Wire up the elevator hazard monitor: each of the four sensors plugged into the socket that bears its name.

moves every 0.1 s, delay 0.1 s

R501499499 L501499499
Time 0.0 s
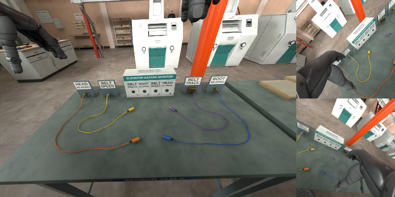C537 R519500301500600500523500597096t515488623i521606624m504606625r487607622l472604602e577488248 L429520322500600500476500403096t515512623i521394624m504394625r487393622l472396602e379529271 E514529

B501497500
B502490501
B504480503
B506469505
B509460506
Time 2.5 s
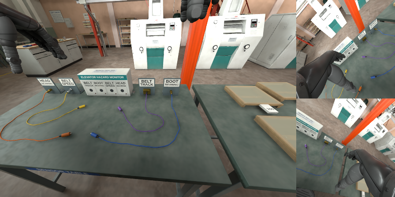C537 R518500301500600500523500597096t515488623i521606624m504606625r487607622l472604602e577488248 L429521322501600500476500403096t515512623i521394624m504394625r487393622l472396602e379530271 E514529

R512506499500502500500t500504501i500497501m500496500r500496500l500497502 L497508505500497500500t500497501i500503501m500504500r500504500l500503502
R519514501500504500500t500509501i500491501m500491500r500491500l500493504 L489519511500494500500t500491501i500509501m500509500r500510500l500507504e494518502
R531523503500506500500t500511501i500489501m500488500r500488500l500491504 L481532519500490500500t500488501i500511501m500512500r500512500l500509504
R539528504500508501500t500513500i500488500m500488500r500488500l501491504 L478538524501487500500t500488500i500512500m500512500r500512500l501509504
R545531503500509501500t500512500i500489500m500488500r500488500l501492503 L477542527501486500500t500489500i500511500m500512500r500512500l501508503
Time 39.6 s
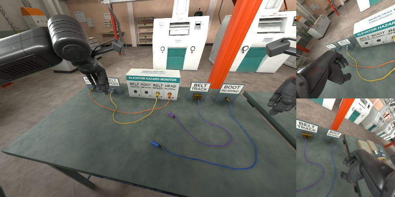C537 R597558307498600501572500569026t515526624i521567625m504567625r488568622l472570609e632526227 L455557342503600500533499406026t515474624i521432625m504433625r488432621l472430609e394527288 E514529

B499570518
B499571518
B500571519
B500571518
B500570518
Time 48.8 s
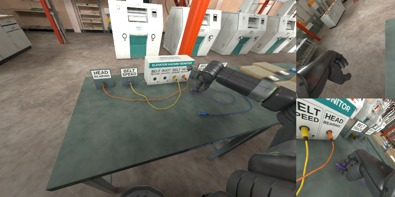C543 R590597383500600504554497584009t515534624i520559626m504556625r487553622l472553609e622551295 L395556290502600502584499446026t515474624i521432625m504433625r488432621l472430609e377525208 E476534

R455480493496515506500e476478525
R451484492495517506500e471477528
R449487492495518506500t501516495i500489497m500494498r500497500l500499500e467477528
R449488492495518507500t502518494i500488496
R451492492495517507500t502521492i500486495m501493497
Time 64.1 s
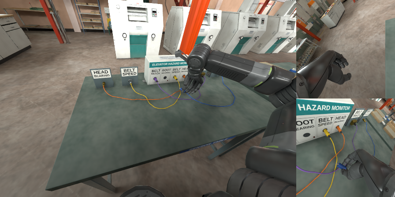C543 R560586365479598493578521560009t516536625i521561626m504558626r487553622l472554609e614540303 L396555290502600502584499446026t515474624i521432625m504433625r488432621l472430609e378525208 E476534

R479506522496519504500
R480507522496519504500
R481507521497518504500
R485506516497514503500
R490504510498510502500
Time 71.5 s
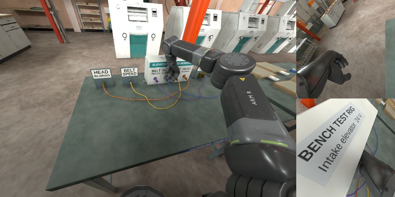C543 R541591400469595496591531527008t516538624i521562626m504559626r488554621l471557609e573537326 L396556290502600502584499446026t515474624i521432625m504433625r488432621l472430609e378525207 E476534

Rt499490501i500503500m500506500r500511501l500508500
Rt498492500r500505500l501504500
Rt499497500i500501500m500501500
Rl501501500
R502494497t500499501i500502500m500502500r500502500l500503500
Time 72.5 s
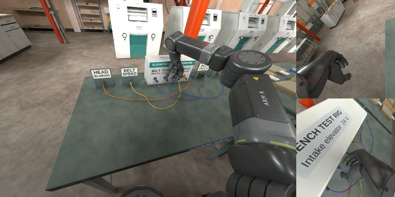C543 R545584394469595496591531527025t514526625i521567625m504567625r488568622l473570609e579534323 L396555290502600502584499446026t515474624i521432625m504433625r488432621l472430609e378525207 E476534

R513480461500495498500e534490482
R519480461501490496500
R525479465501487494500i500501500
R528480469502485493500
R529481472502484493500
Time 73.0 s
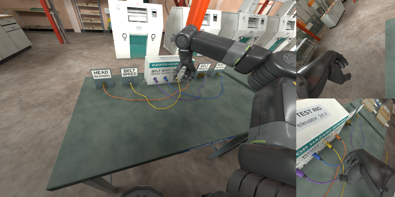C543 R554575376476597494589525539045t515517625i521577625m504577625r488577622l473579609e597531314 L396556290502600502584499446026t515474624i521432625m504433625r488432621l472430609e378525208 E476534

R529482473502483493500
R524484477502486494500
R517488483501490496500
R510493490500494498500
R504496495500497499500
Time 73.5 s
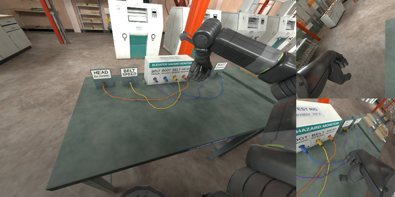C543 R566568366486599493579515560045t515517625i521577625m504577625r488577622l473579609e611534304 L395556290502600502584499446026t515474624i521432625m504433625r488432621l472430609e378525208 E476534

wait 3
R500499499
hold
R499499500
R498499500
hold
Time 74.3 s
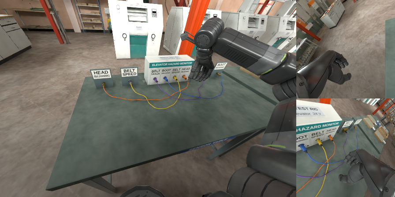C543 R566567365487599493578514561045t515517625i521577625m504577625r488577622l473579609e612534303 L395556290502600502584499446026t515474624i521432625m504433625r488432621l472430609e378525208 E476534

hold
hold
hold
hold
hold
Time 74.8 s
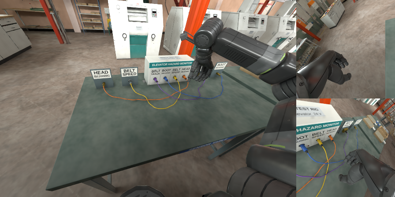C543 R566567365487599493578514561045t515517625i521577625m504577625r488577622l473579609e611534304 L395556290502600502584499446026t515474624i521432625m504433625r488432621l472430609e378525208 E476534

hold
hold
hold
hold
hold
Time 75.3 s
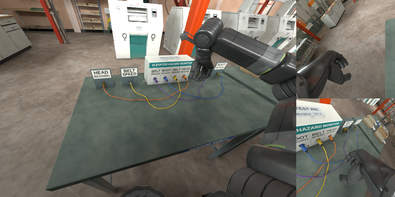C543 R566567365487599493578514561045t515517625i521577625m504577625r488577622l473579609e611534304 L395556290502600502584499446026t515474624i521432625m504433625r488432621l472430609e378525208 E476534

done
